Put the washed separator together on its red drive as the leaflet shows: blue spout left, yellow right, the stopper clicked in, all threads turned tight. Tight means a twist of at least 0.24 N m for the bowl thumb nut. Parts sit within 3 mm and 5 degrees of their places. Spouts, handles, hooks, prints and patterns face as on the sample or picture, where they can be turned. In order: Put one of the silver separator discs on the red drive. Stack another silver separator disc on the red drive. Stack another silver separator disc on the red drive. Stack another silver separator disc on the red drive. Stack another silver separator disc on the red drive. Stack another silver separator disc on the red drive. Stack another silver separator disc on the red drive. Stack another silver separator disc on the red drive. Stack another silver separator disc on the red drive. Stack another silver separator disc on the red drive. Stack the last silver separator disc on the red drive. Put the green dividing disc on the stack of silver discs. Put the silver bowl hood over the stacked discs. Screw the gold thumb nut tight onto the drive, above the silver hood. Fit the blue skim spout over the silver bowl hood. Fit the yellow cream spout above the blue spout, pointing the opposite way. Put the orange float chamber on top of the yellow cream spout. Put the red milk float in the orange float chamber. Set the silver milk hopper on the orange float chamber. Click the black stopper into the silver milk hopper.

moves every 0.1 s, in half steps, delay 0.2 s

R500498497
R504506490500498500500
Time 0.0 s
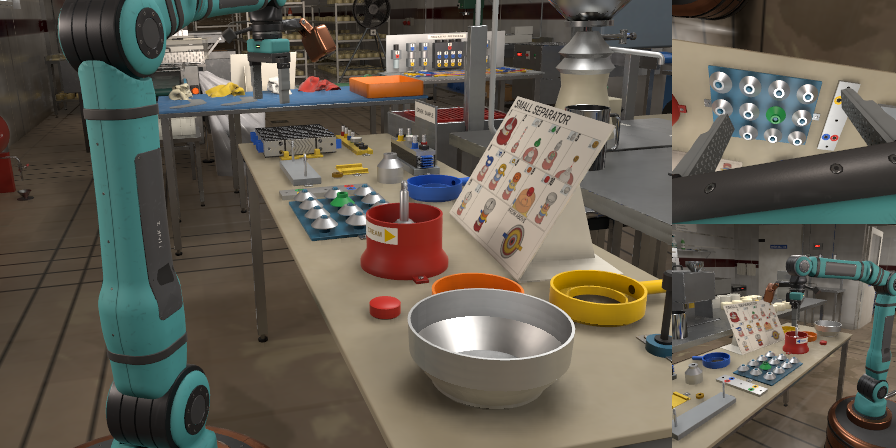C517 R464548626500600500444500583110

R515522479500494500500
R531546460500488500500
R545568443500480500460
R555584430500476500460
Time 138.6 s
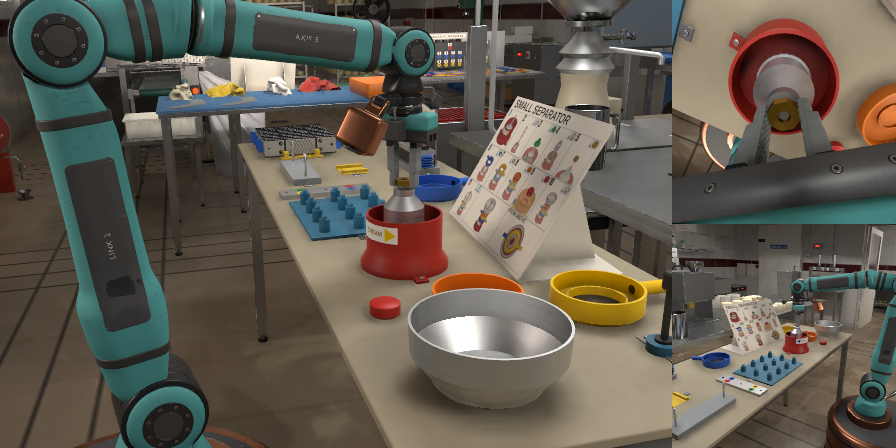C517 R530578547500600500573500431029

hold
hold
hold
R499498499500500500500
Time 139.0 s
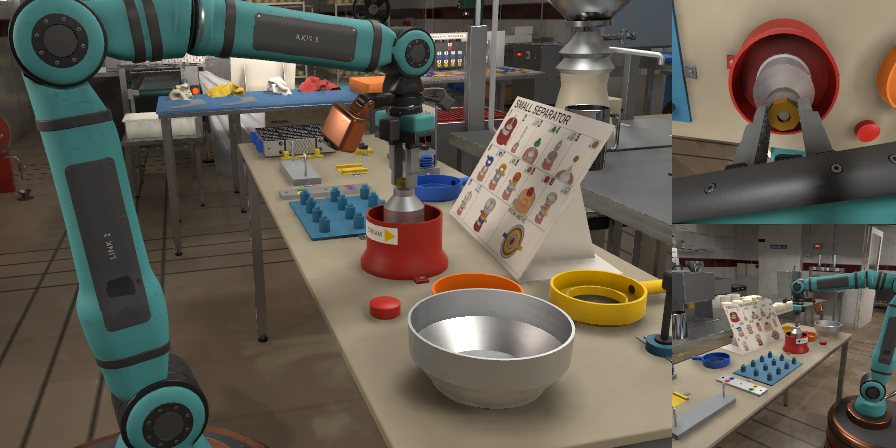C517 R530578547500600500558500418029

hold
hold
hold
R499498499500500500512
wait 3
R497498500500496500500
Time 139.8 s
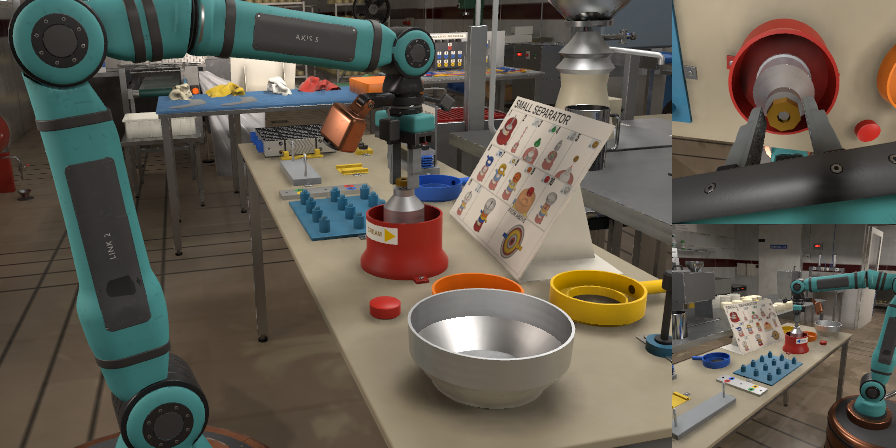C517 R530578546500600500557500418041

R497498500500464500500
R499498501500424500500
R500496500500392500500
R500496500500378500500
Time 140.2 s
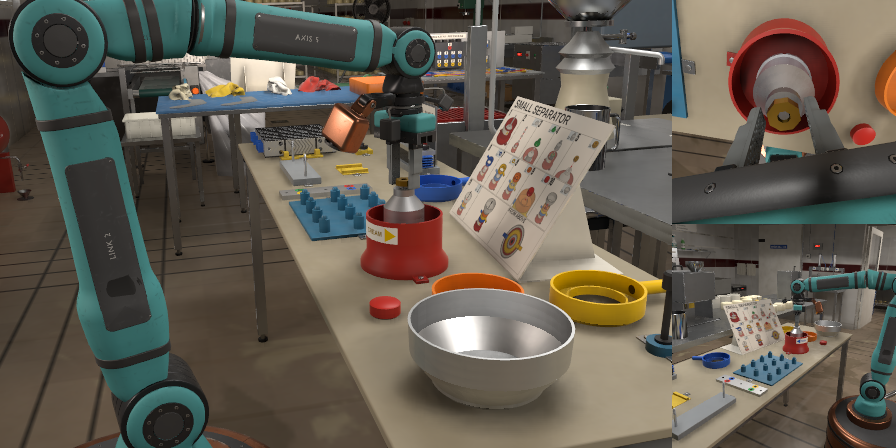C517 R530578547500600500572500431041

R499496499500372500500
R497498500501368499500
R497498500501366499500
R499498499501366499500
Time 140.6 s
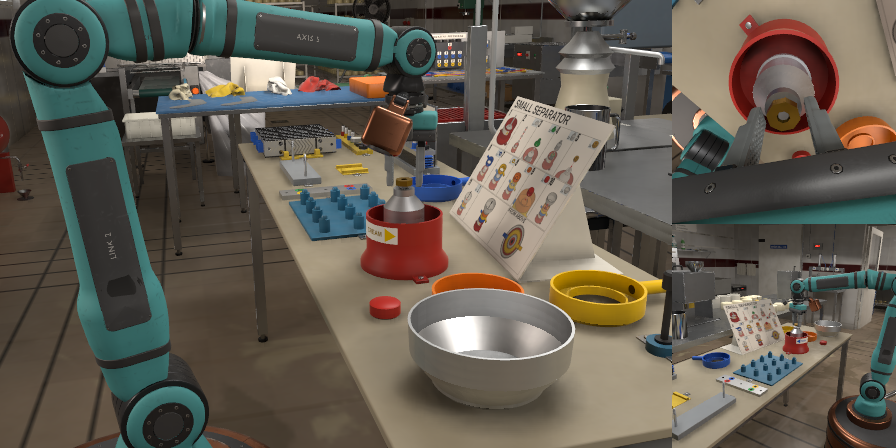C517 R530578547499600500600501500041

R499498499499368499500
R499498499499368499500
R497498500500368500500
R497498500501368499500
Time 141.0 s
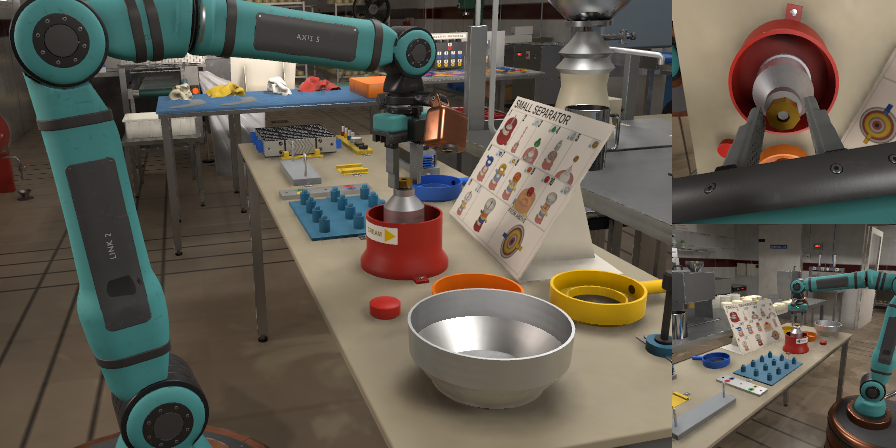C517 R530578547500600500568501573041

R499498499501368499500
R499496499501368499500
R499496499500368500500
R499498499500368500500
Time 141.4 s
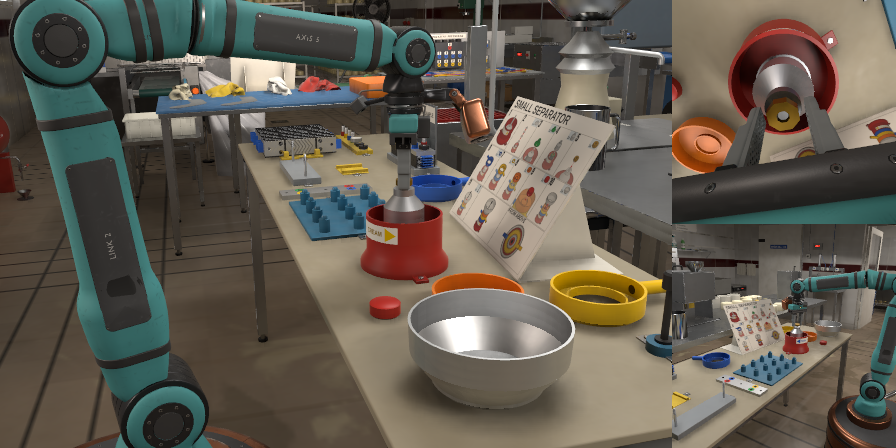C517 R530578547500600500494500600041

R499498499500368500500
R499498499500368500500
R499496499500366500500
R499498499501366501500
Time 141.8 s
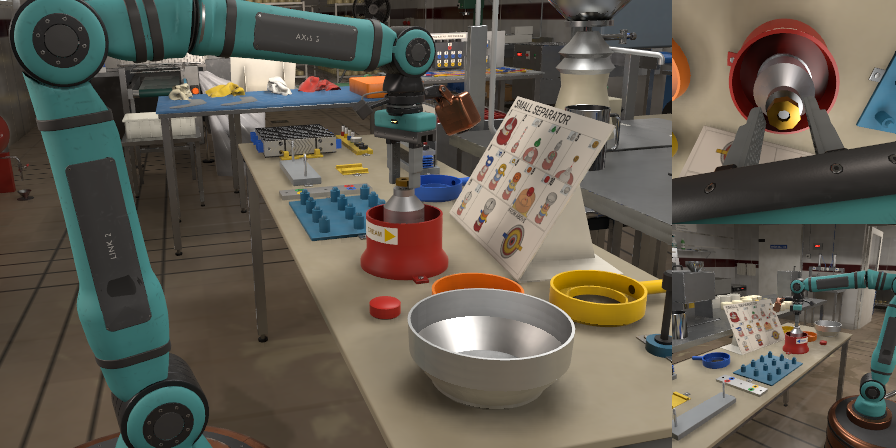C517 R530578547500600499423500564041

R497498500501368501500
R497498500501368501500
R497498500500368500500
R499498499500368500500
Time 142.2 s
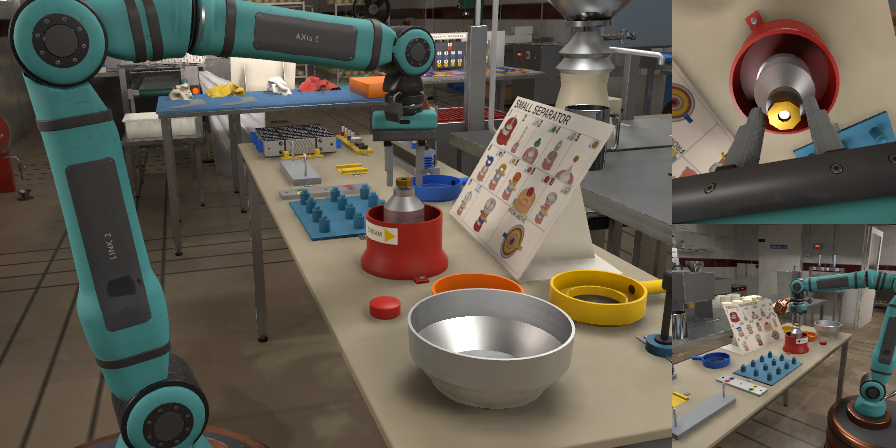C517 R530578547500600500401500488041

R499498499500368500500
R499496499500368500500
R499496499500376500500
R499498499500404500500
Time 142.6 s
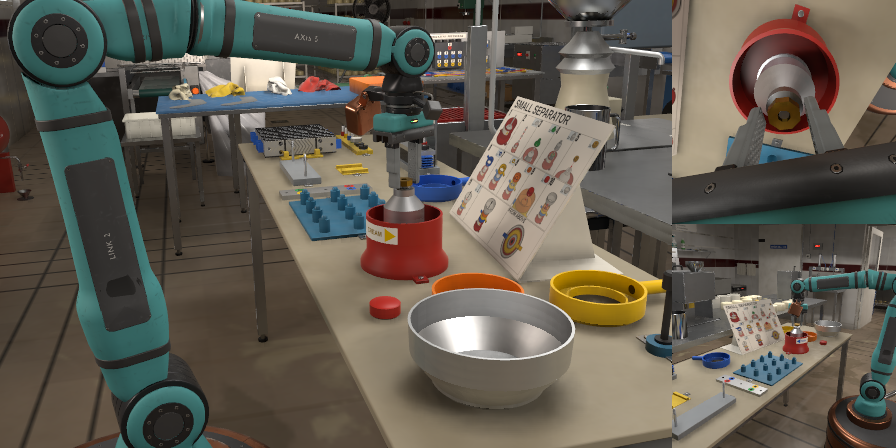C517 R530578547500600500441500420041

R500498500499438501478
R500498500499470501500
hold
hold
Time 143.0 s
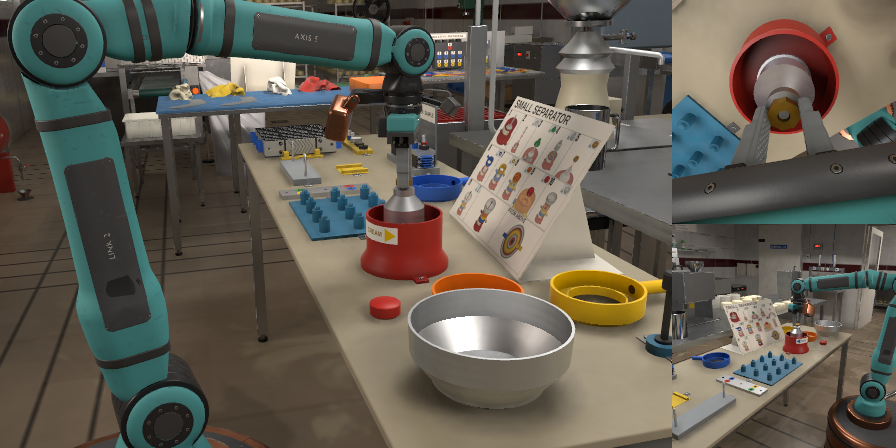C517 R530577547500600500483500401029

R497498500500514500500
R497498500500554500500
R497498500500596500500
R497498500500622500500
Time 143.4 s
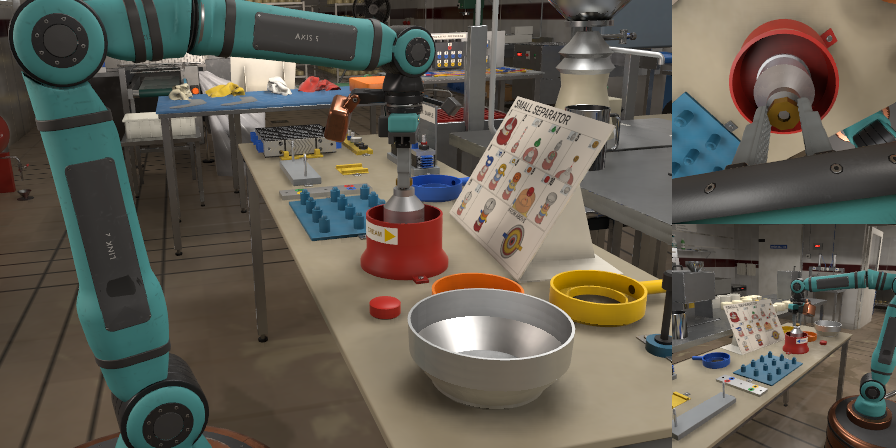C517 R530577547500600500474500403029

R497498500500630500500
R497498500500630500500
R497498500500630500500
R499498501500632500500
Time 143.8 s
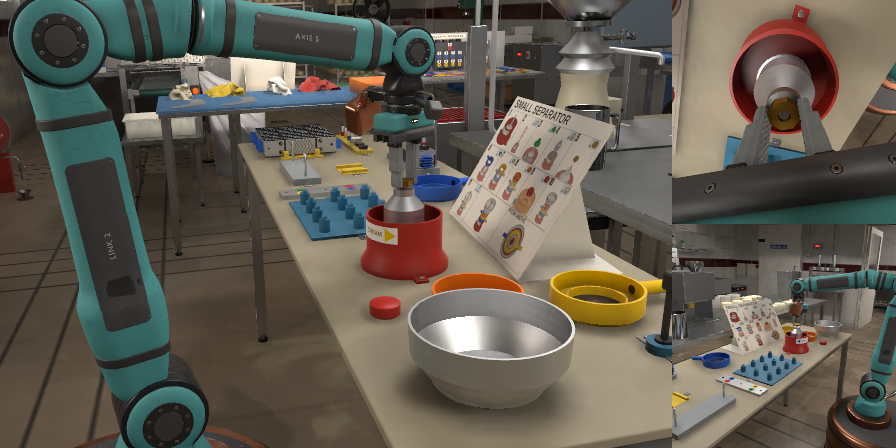C517 R530578547500600500414500448029

R499498501500632500500
R499498501500632500500
R500498500500630500500
R500498500500630500500
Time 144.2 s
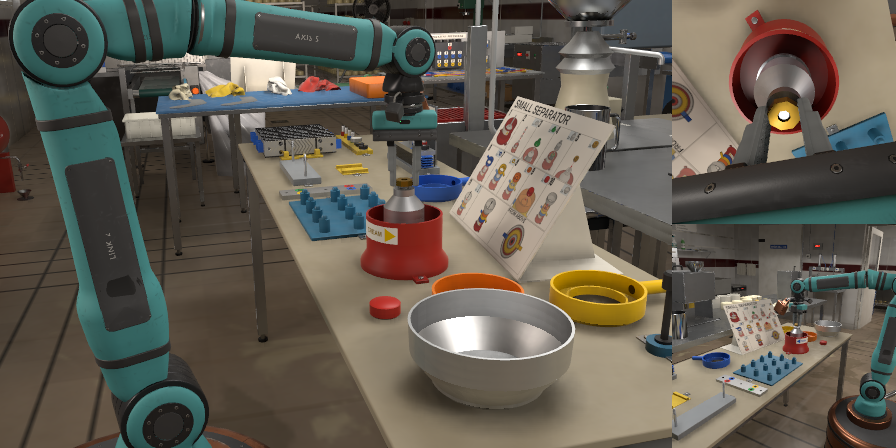C517 R530578546500600500404500526029

R500498500500630500500
R500498500500632500500
R500498500500632500500
R500498500500632500500
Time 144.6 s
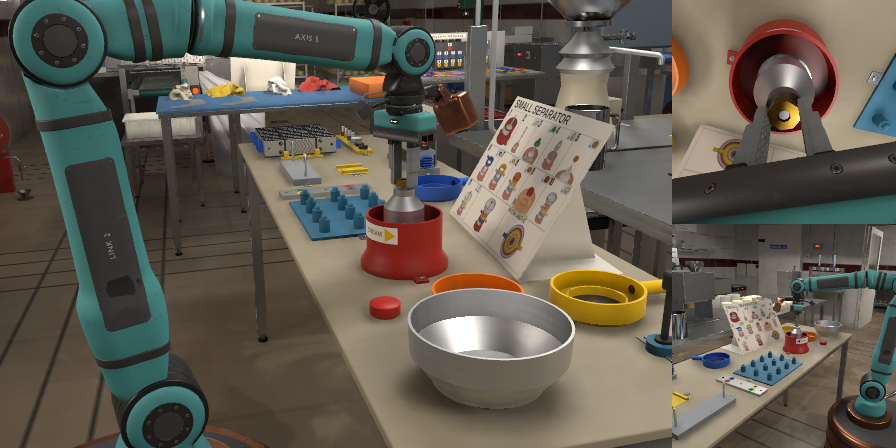C517 R530578547500600500452500588029

R500498500500632500500
R500498500500630500500
R500498500500630500500
R500498500500630500500
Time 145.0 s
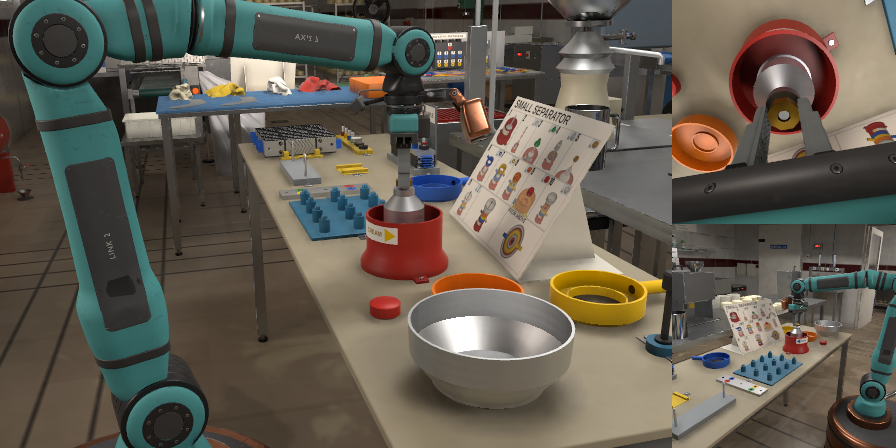C517 R530578547500600500530500595029

R500498500500632500500
R500498500500632500500
R499498499500632500500
R499498499500630500500
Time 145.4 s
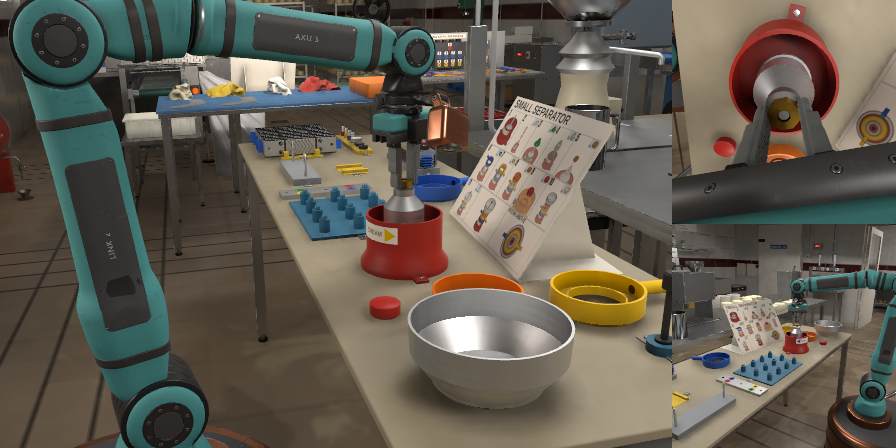C517 R530578547500600500590500544029

R499498499500630500500
R499498499500632500500
R499498499500632500500
R499498499500626500500
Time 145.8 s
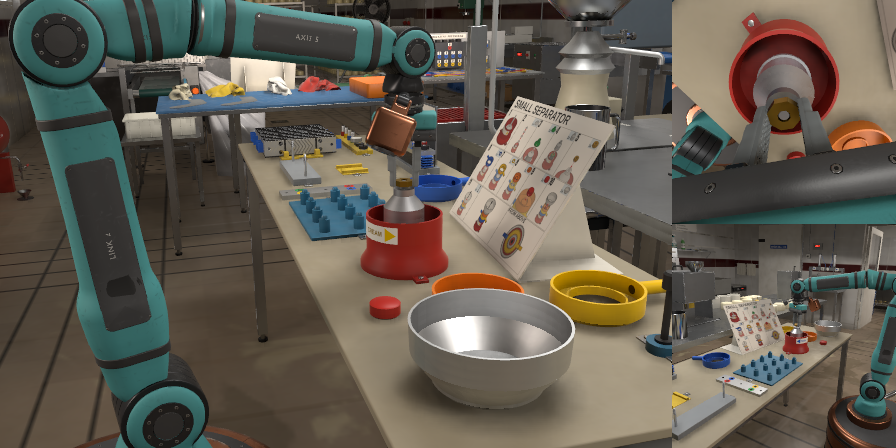C517 R530578547500600500594500466029

R499498499500590500500
R499498499500548500500
hold
hold
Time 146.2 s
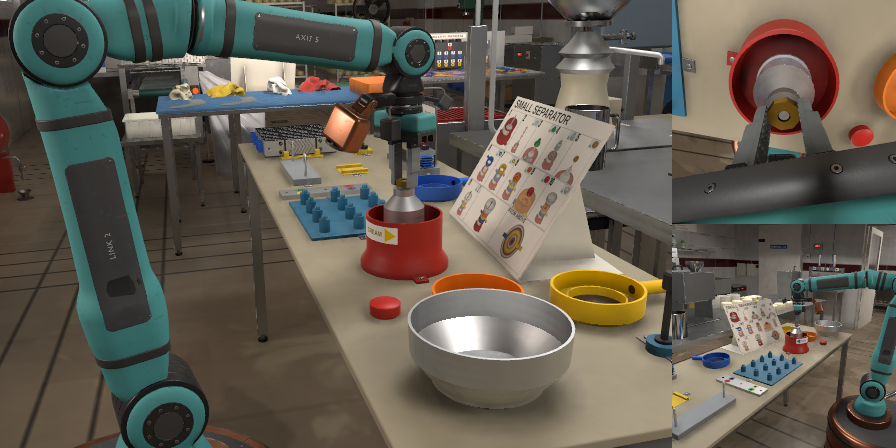C517 R530578547500600500559500419029

hold
R499498499500500500512
hold
hold
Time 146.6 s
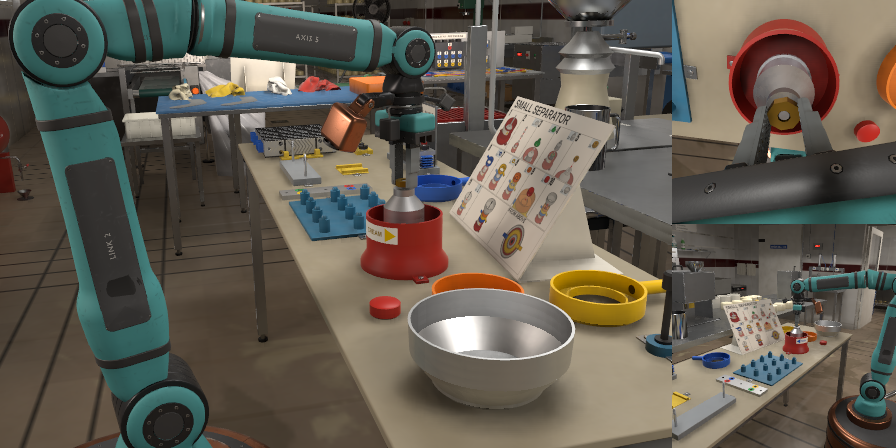C517 R530578547500600500558500419040

hold
R497498500500494500500
R497498500500460500500
R497498500500416500500
R499498499500384500500
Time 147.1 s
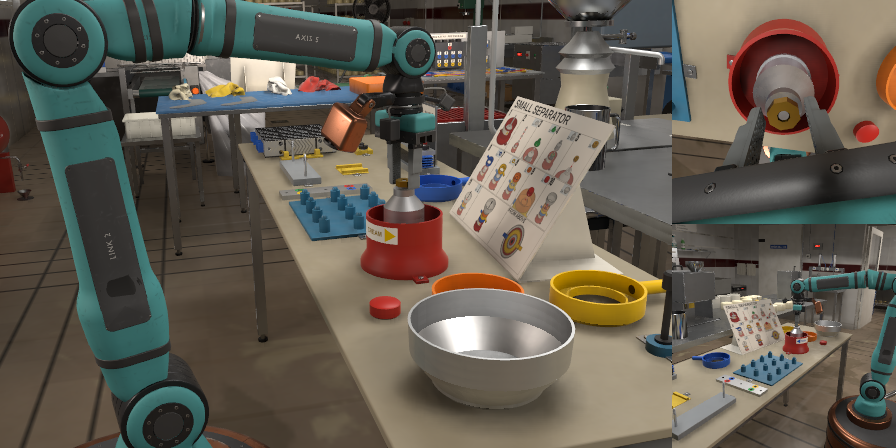C517 R530578547500600500563500423041

R499498499500372500500
R500496500500370500500
R497496500500368500500
R497498500501368499500
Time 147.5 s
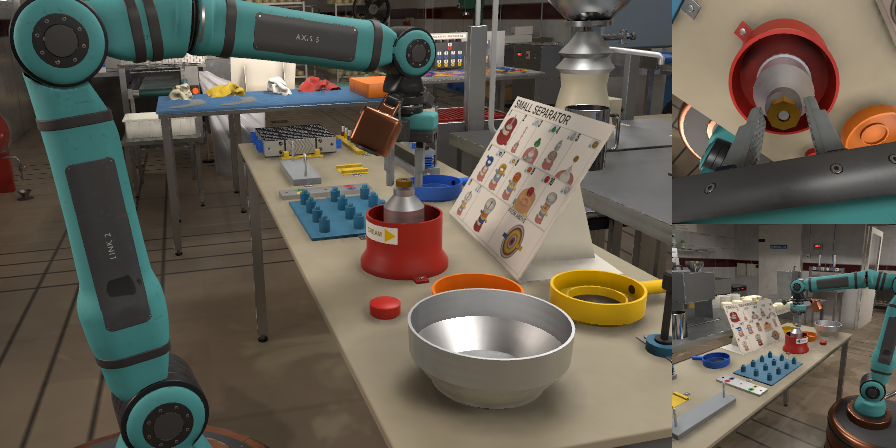C517 R530578547499600500599501485041

R497498500501368499500
R499498499501370499500
R499496499499370499500
R499498499499370499500
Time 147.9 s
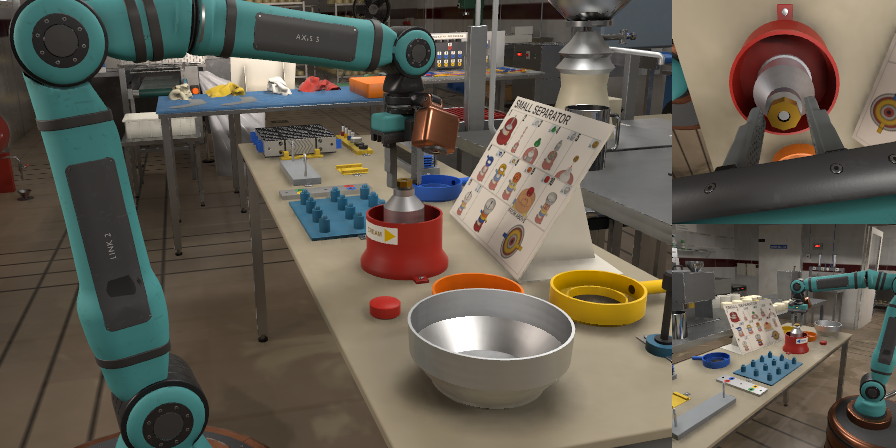C517 R530578547499600500579500561041

R499498499501370499500
R499498499501368499500
R499496499501368499500
R497496500500368500500
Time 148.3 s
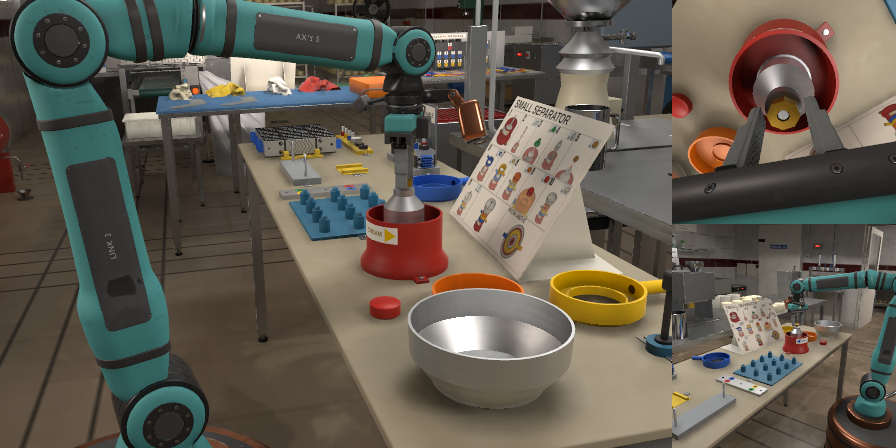C517 R530578547500600500511500599041

R497498500500370500500
R499498499500370500500
R499498499500370500500
R499496499500374500500
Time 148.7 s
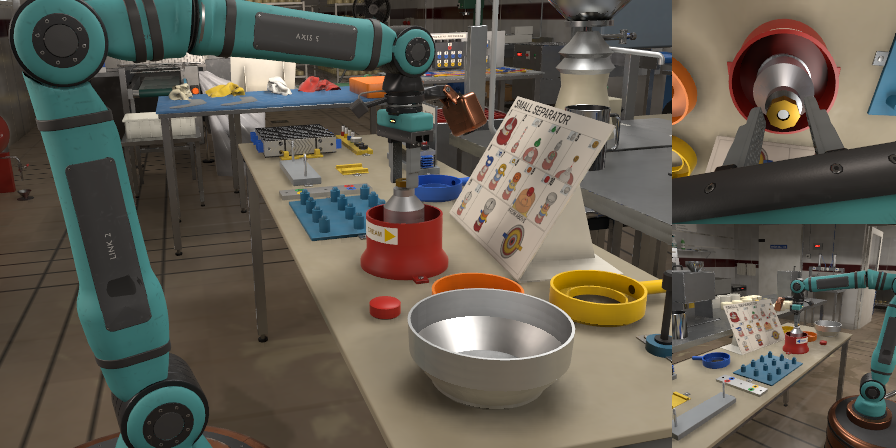C517 R530578547500600499436500577041

R499498499501400501500
R499498499501432501478
R499498499501466501500
R499498499500486500500
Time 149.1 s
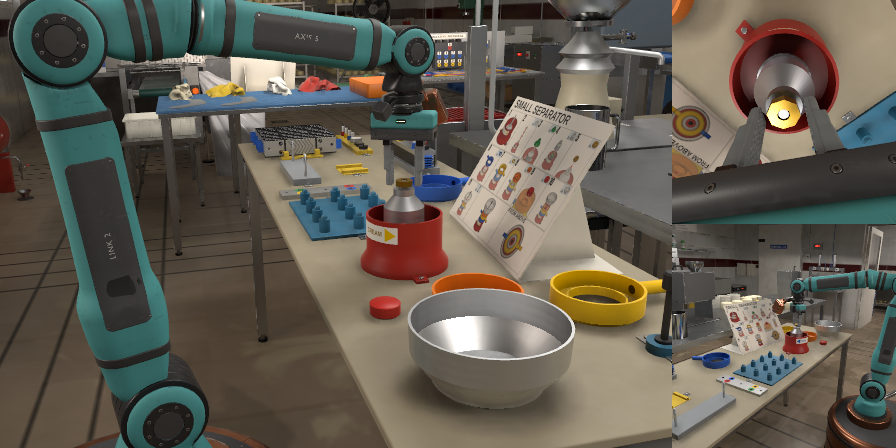C517 R530577547500600500403500522030

hold
R499498499500506500500
R499498499500546500500
R499498499500588500500
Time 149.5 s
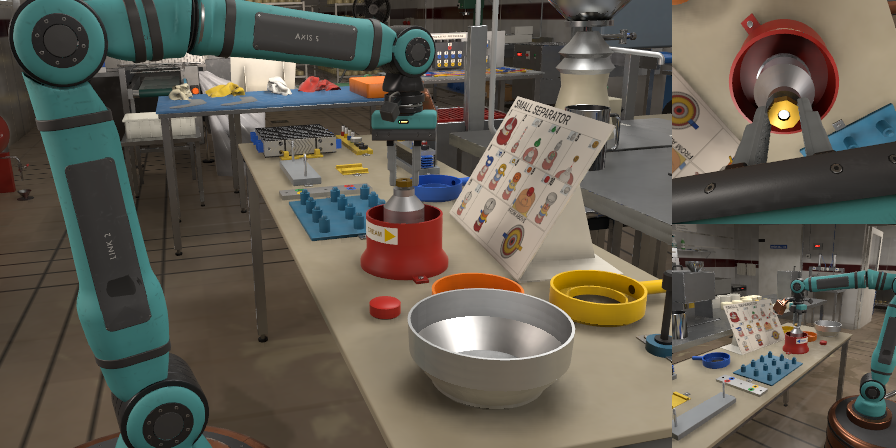C517 R530577547500600500401500517029

R499498499500620500500
R499498499500630500500
R499498499500632500500
R499498499500632500500
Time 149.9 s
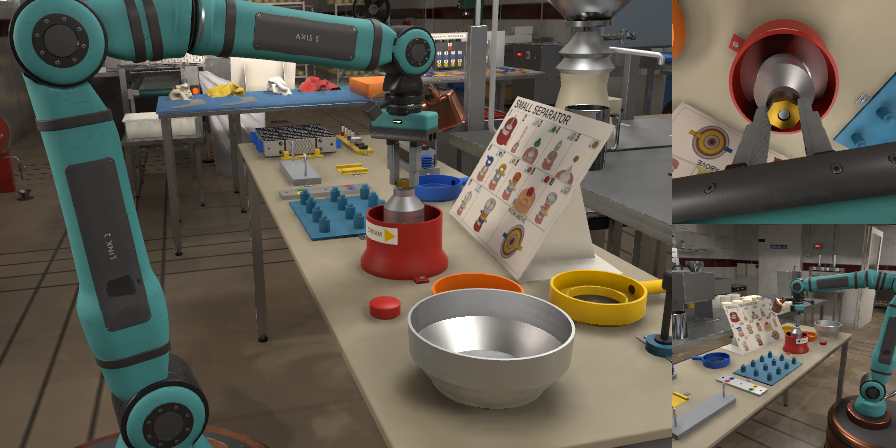C517 R530578547500600500430500571029

R500498500500632500500
R500498500500632500500
R500498500500632500500
R499498499500632500500
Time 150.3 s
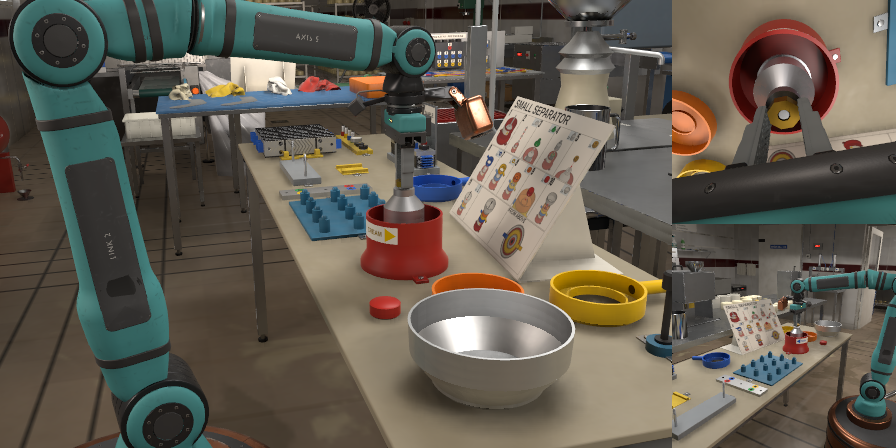C517 R530578547500600500504500600029

R499498499500634500500
R499498499500626500500
R499498499500594500500
R499498499500556500500
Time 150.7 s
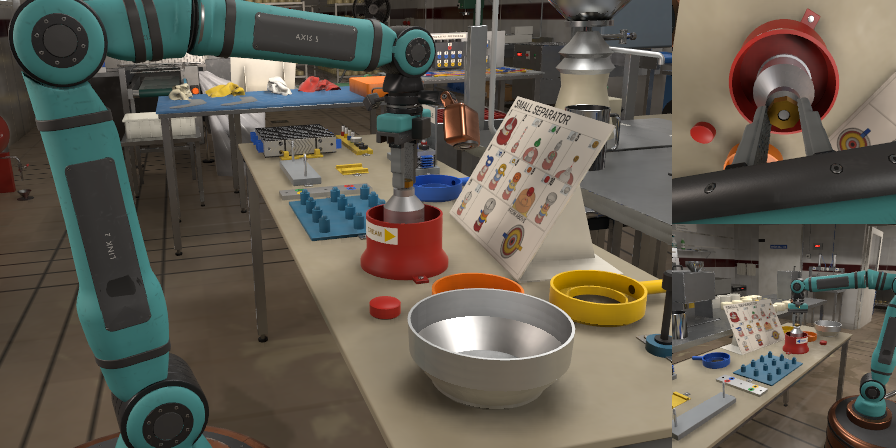C517 R530578547500600500575500566029

R499498499500532500500
R499498499500522500500
R499498499500520500500
R499498499500518500500
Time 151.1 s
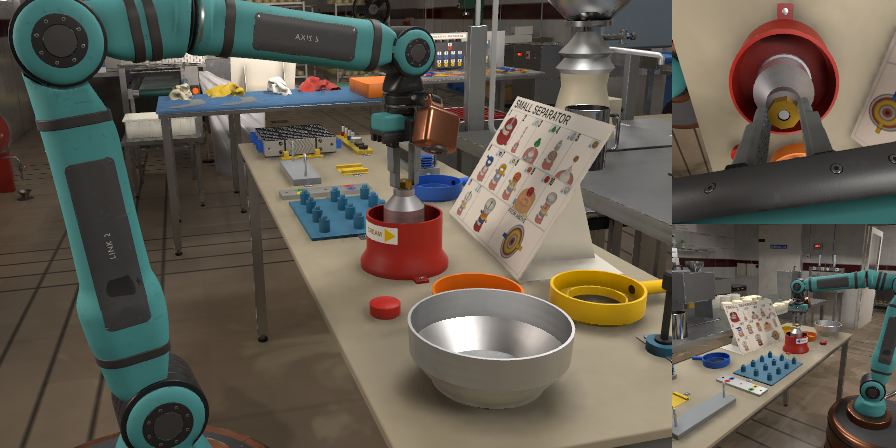C517 R530578547500600500590500543029

R499498499500518500500
R499498499500518500500
R499498499500520500500
R499498499500520500500
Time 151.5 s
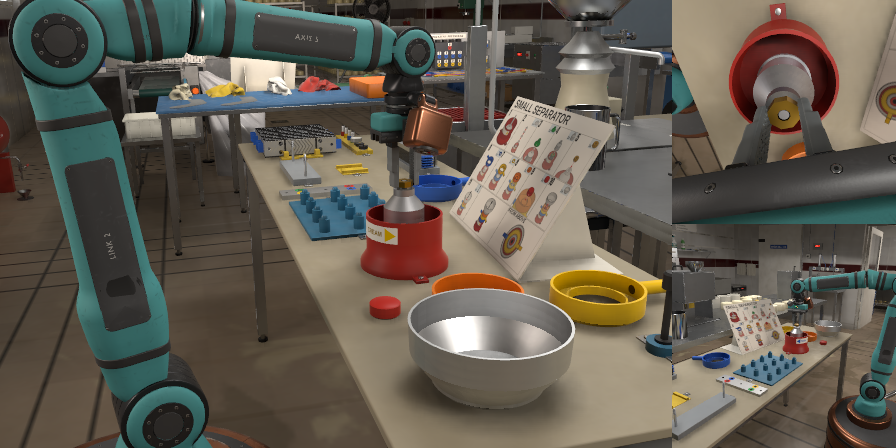C517 R530578547500600500595500532029

R499498499500520500500
R499498499500518500500
R499498499500518500500
R499498499500520500500
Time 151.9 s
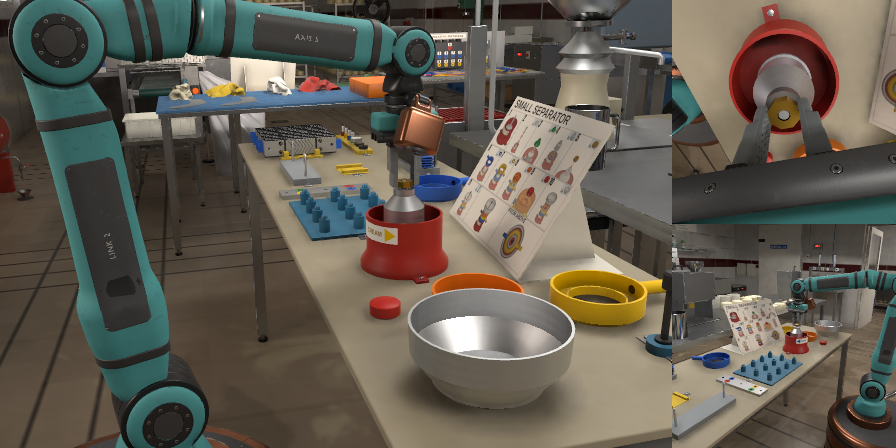C517 R530578547500600500598500521029

R499498499500522500500
R500498500500522500500
R499498499500500500500
hold
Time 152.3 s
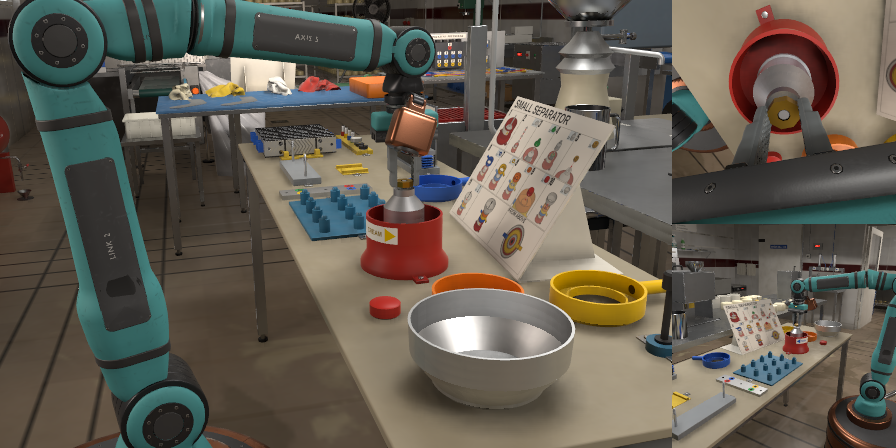C517 R530578547500600500599500510029

hold
hold
hold
R499498499500496500515
hold
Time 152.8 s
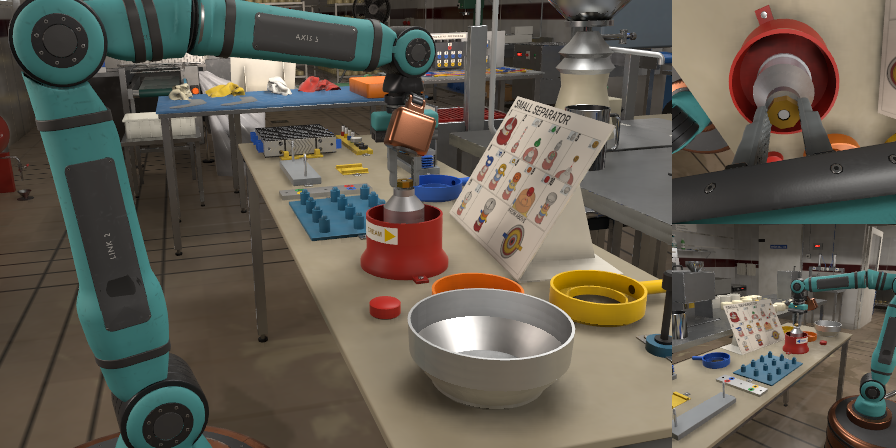C517 R530578546500600500599500511029

hold
hold
hold
R497486503500498500500
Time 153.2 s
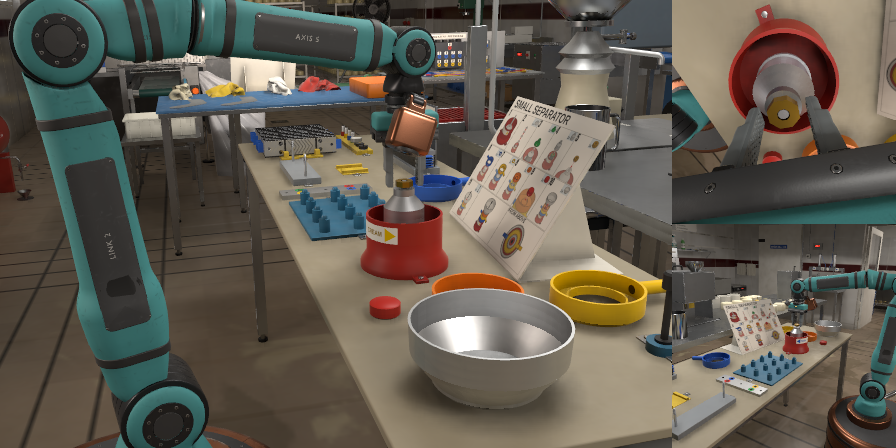C517 R530578546500600500599500513044

R499466507500496500500
R502454533500478500500
R508458569501450499500
R511474603501426499500
R512490622500414500500
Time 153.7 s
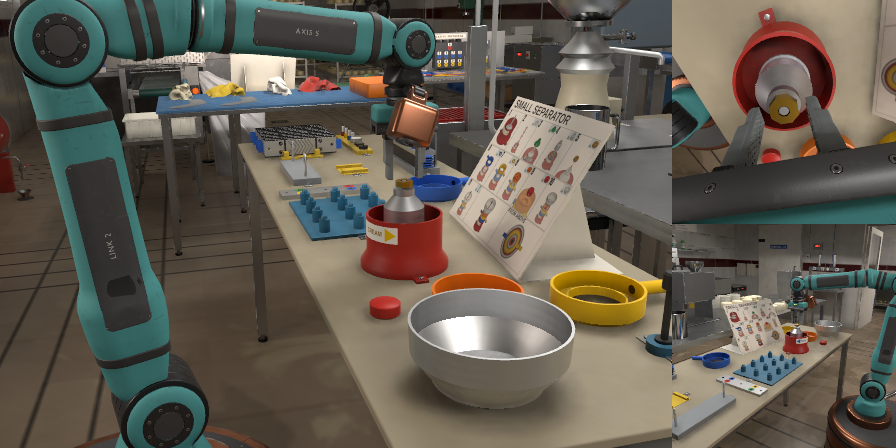C517 R530572550500600500598500520044

R512500627500412500500
R514506629501410499500
R514508629503410500500
R512510627503410500484
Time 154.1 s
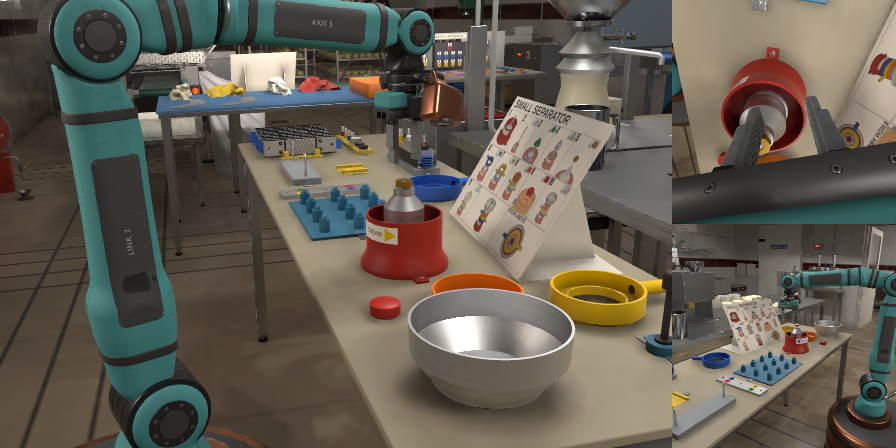C517 R533571571500600499575501566044

R512510627503410500500
R512510627501410499500
R515510627501410499500
R515510627501410499500
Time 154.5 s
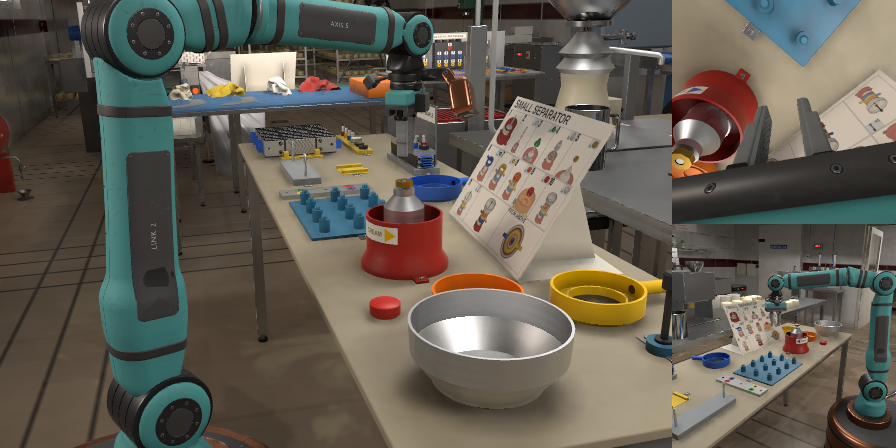C517 R535573593500600500529500596028

R515510627501410501500
R514510626501410501500
R514510626501410501500
R514510626503410500500
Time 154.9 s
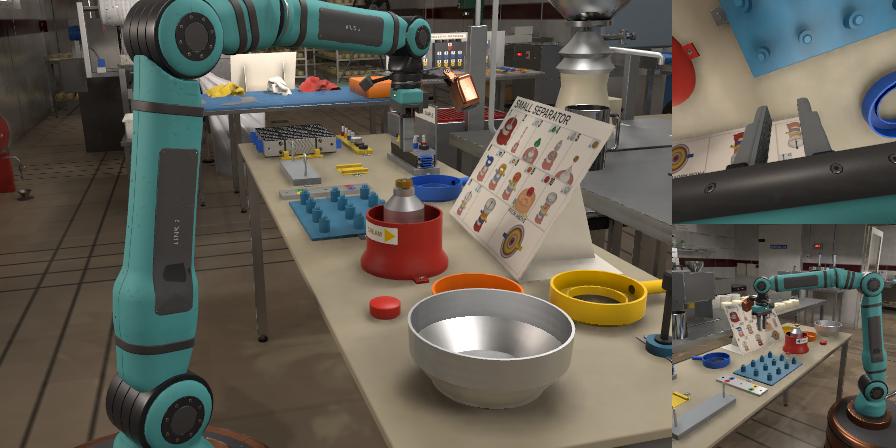C517 R538575616500600499475501597028

R515508627503410500500
R515510627503410500500
R515510627503410500500
R514510626501410501500
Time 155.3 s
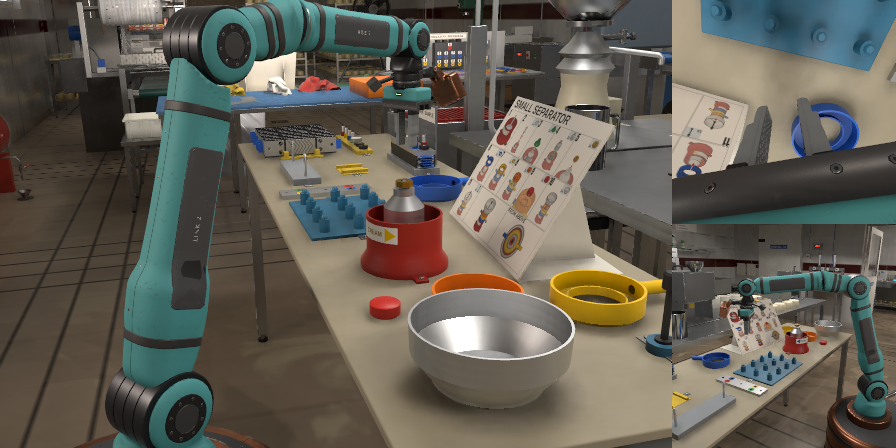C517 R540576638500600500428500569028

R514526617500416500500
R512552605500426500500
R509570573503446500500
R506570540503470500500
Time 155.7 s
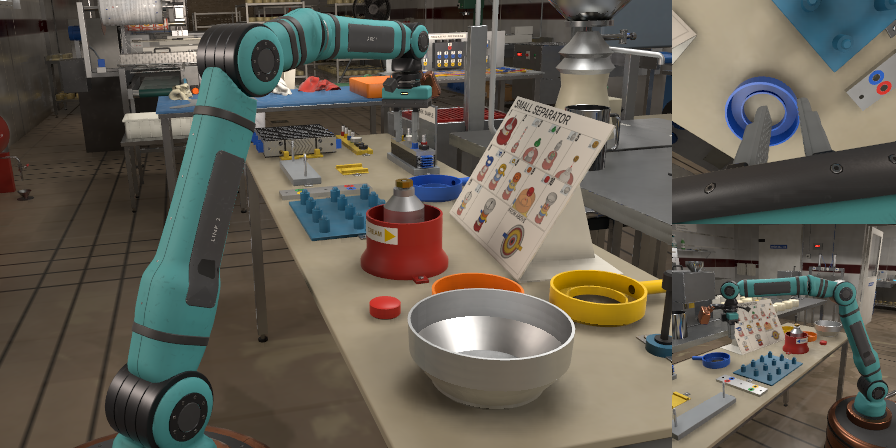C517 R543580661500600499402500522028

R503548511
R500524500
hold
hold
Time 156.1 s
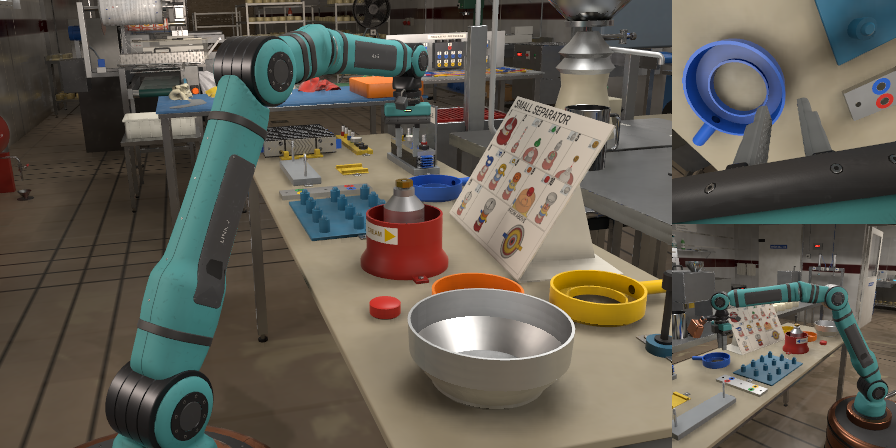C517 R544591668500600500400500503028

hold
hold
hold
R500496497
R501496496
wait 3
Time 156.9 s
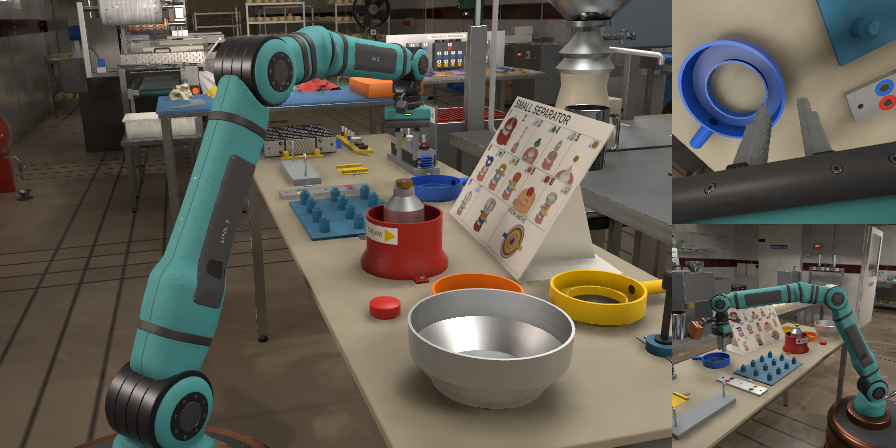C517 R544592668500600500400500504028

R499510496500498500500
R500524494
R500542492500496500500
R500552492
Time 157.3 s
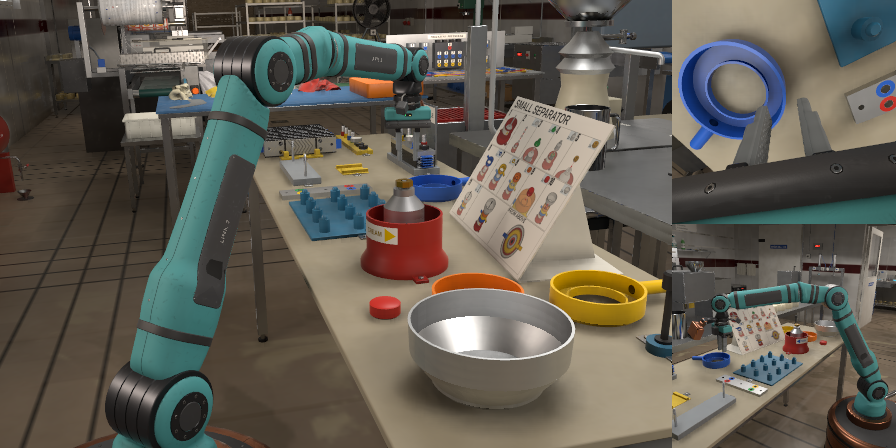C517 R544594668500600500400500503028

R500556492500496500500
R500558492
R500552494
R499542496
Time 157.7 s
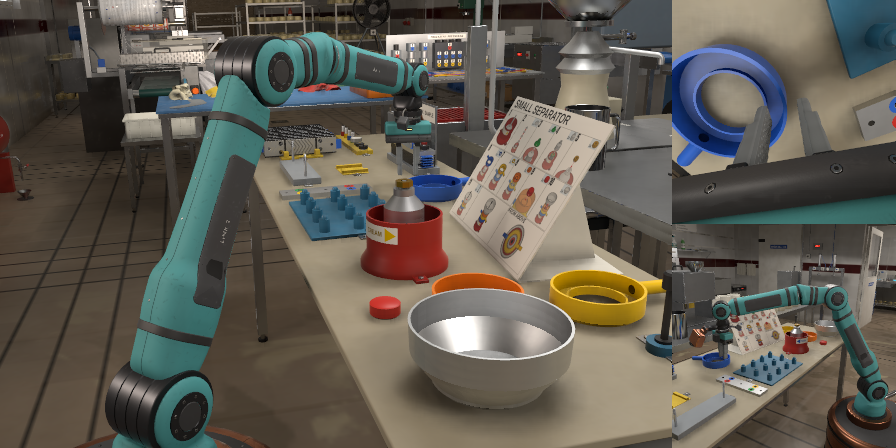C517 R544604667500600500400500501028

R499524499
hold
hold
R500496497
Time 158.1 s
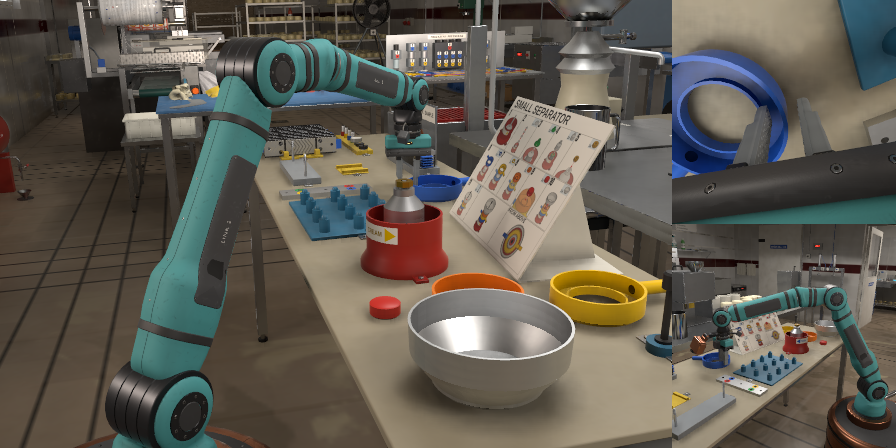C517 R544610667500600500400500501028

R500496497500500500472
hold
hold
hold
R500486497
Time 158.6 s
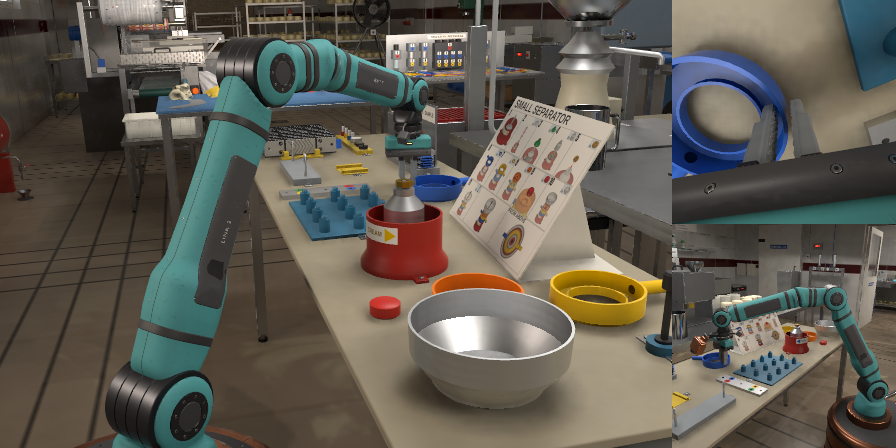C517 R544610666500600500400500501002

R500466497
R500434497
R500400497
R497376489500496500500
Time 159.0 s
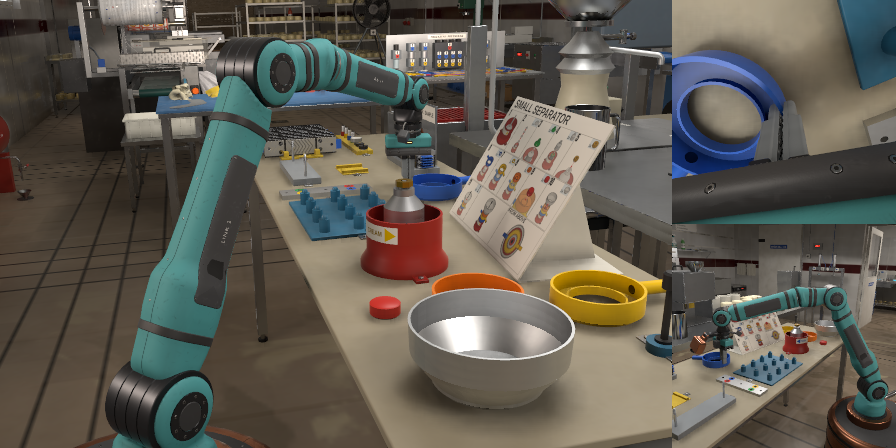C517 R544607666500600500400500501002

R496368473500494500500
R491382446500486500500
R487404417500480500500
R481432391500472500500
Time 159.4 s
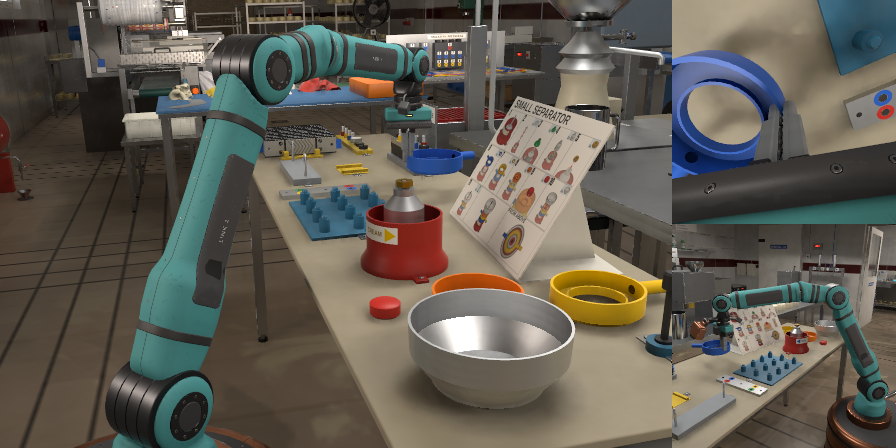C517 R544587664500600500400500498002

R478454374500470500500
R478470369500468500500
R478476366500468500500
R478478366499466499500
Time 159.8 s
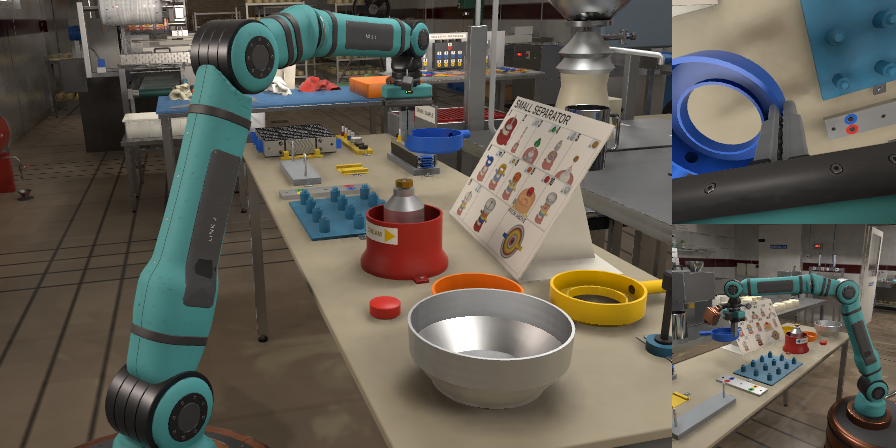C517 R541576645499600500402499482002

R478478366499466499500
R478478366500466500500
R478478366500468500500
R476478364500468500500
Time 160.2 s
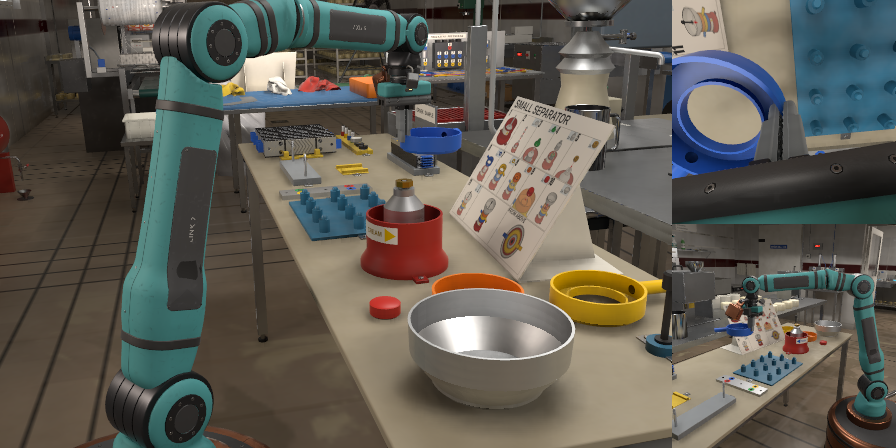C517 R537572622500600500408500462002

R475478366499468499500
R476478367499466499500
R478478366500466500500
R478478366500468500500
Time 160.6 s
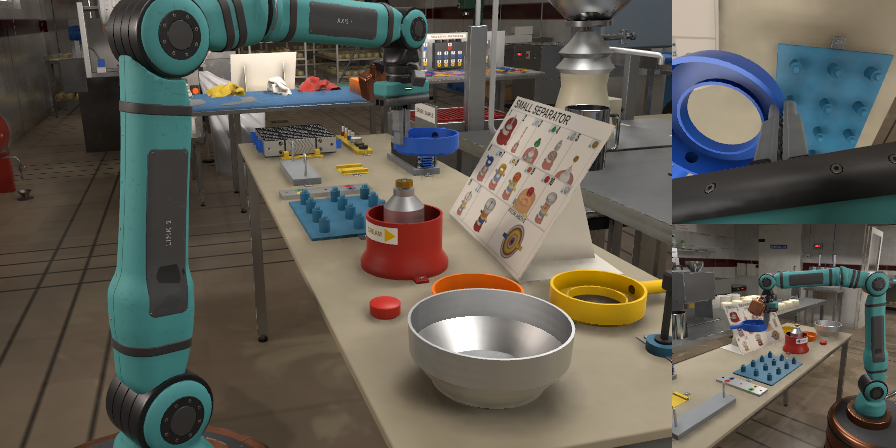C517 R533569599500600500417500444002

R478480366500468500500
R478482366499468499500
R479484367499466499500
R481488366499466499500
